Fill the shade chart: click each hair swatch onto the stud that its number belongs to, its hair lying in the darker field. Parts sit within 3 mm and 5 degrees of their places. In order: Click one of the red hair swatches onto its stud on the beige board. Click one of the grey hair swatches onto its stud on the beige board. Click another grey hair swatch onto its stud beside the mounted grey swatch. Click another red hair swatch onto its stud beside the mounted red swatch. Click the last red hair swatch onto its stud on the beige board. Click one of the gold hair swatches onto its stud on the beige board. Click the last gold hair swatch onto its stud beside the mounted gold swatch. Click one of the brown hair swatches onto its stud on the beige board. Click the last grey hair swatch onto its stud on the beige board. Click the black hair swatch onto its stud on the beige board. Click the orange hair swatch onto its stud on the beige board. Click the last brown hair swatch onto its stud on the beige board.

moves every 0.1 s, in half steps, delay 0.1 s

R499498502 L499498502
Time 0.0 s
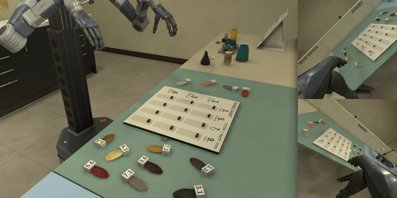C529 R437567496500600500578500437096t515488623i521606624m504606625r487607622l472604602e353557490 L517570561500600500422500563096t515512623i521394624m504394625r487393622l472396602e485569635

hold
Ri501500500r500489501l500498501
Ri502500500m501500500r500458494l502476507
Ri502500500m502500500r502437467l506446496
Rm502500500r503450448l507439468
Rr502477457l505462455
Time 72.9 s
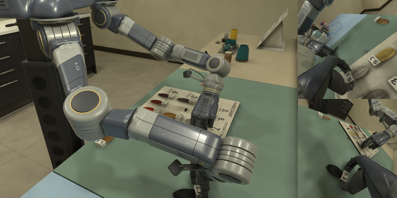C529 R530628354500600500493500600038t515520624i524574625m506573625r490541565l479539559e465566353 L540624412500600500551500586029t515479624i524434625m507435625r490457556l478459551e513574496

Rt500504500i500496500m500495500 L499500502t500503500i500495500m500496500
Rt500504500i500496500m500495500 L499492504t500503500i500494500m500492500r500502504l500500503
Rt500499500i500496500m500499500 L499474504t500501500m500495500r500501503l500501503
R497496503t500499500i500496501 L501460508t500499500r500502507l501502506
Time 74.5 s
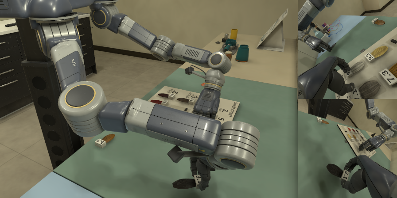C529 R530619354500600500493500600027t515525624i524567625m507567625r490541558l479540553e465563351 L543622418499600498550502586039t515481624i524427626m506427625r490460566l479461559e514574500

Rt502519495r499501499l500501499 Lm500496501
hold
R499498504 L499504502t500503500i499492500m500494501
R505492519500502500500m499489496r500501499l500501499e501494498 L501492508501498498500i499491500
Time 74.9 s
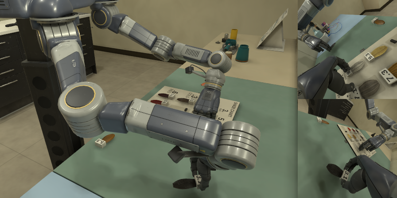C529 R530619354500600500493500600027t516525624i524567625m507567625r490542557l478541552e464563351 L543622418499600499550501587040t515481624i524426626m506425626r490460566l479461559e514574501

R512484541500506500500 L505478519501496498500m500494501
R519482568500510500500 L514470546501490498500i500500499m500499500
R525484591500514500500 L524470572500484500500i501504500m500503499
R534488609500516500500e509514511 L533480601500480500500i501504500e502516582
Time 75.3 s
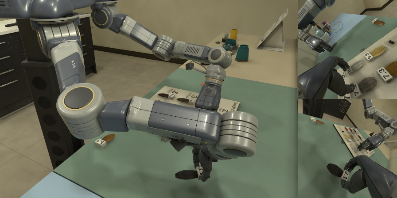C529 R533617362500600500497500600027t516525624i524567625m506567625r490543556l478542551e463563351 L545618422500600500547500588050t515484624i523418626m506419627r490460566l479461559e515575506

R538494617500518500500e520512514 L540490617500476500500e494518591
R538498620500518500500e526514519 L544496622500474500500e487518588
R539498619501518498500e532514524 L545498624500474500500m500501500e482516581
R538498617501518498500e537510528 L544500625500476500500e480512574
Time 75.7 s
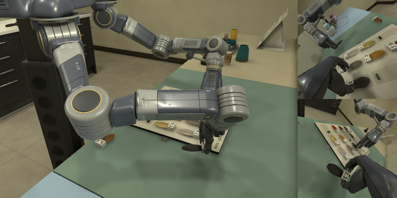C529 R541616387499600500510500599027t516525624i524567625m506567625r490543556l478542551e467566354 L554615446500600500530500595046t515484624i524422626m506422626r490460566l479461559e514579525

R538498617501518498500e542506530 L544500628500476500500
R538498617500518500500e547504537 L544498628502474501500
R539500616500518500500e551504542 L547498628502474501500
R540498614500518497500e554498545 L547500631500474500500
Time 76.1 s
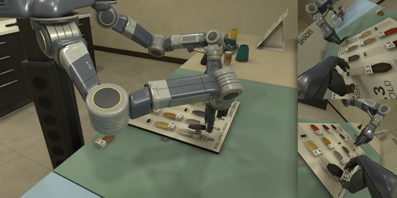C529 R550615412499600500524500597027t516525624i524567625m506567625r490543556l478542551e475568360 L564615474500600500511500599046t515484624i524422626m506423626r490460566l479461559e508581541

R539498613500518497500e553496549 L546500632500474500500
R536498613501520498500e555492556 L547498631501474498500
R536500610501520498500e555488562 L546500629501476498500
R535502602500516500500e550488565 L542508621500478500500
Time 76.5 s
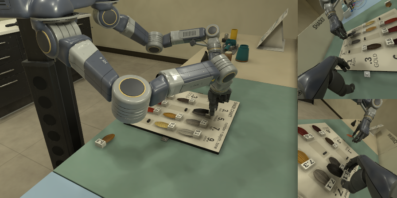C529 R560615441500600500539500592027t516525624i524567625m506567625r490543556l478542551e490566374 L576615506500600500489500599046t515484624i524422626m506423626r490460566l479461559e504578554

R531506588500514500500e543492564 L537518609502480501500
R525512567500512497500e530498554 L529528584503484500500
R516514547500508497500e519502539 L518532559501488498500
R507510526501506498500e511502525 L507524532501492498500
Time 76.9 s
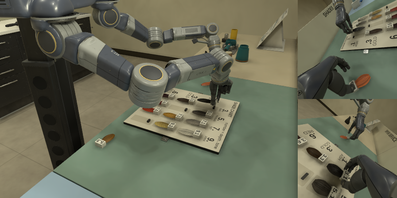C529 R566617458500600500547501588027t516525624i524567625m506567625r490543556l478542551e496564384 L583619527499600500477500597046t515484624i524422626m506423626r490460566l479461559e505575556

R502504510 L503510513
R499500502 L499502502
hold
hold
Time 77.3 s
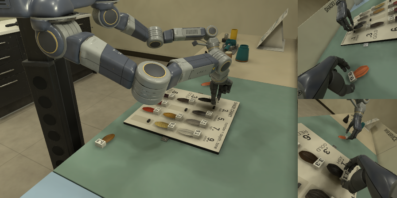C529 R568619461500600500549500587027t516525624i524567625m506567625r490543556l478542551e498565387 L585623532500600500473500596046t515484624i524422626m506423626r490460566l479461559e505575556

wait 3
R497498497
R497498495 L497498495
L498498493
R497500495
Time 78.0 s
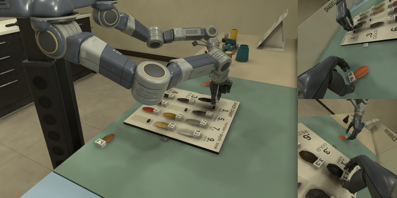C529 R567619461500600500549500587027t516525624i524567625m506567625r490543556l478542551e498565387 L585623531500600500473500596046t515484624i524422626m506423626r490460566l479461559e505575556

hold
Rt500520495
R497498500
R500508500502498501500 L497508497
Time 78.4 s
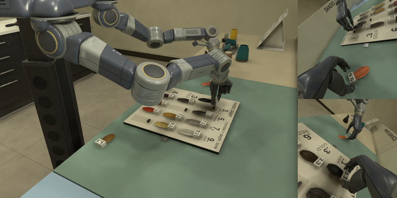C529 R567619461500600500549500587027t515525624i524567625m506567625r490543556l478542551e497565386 L585623531500600500473500596046t515484624i524422626m506423626r490460566l479461559e505575556

R503522500503498503500t501518495i499492498m500490497 L498522493t500498500i500503500m500502500
R501528498503498503500t500508498i499496499m500496498 L498524493t500495500i500506500m500505500
R498526499t500499500i500501500m500501500 L498516496i500506500m500505500
R497518500t500498500i500502500m500502500 L498506499500498500500t500495500i500506500m500505500
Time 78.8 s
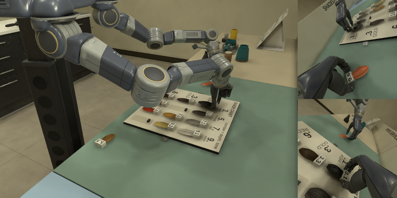C529 R568624461498600502548499588028t515524624i524567625m506567625r490543556l478542551e497567388 L585628530500600500473500596039t515481624i524426626m506426626r490460566l479461559e505576555

R498508499t500497500i500503500m500503500 Lt500496500i500507500m500505500
R497500497t500497500i500504500m500504500 Lt500496500i500507500m500505500
R495494496t500497500i500504500m500505500r500498502l500499501 Lt500496500i500507500m500505500
R495480496498500499500r500497504l500499503 Lt500500499i500501500m500506500
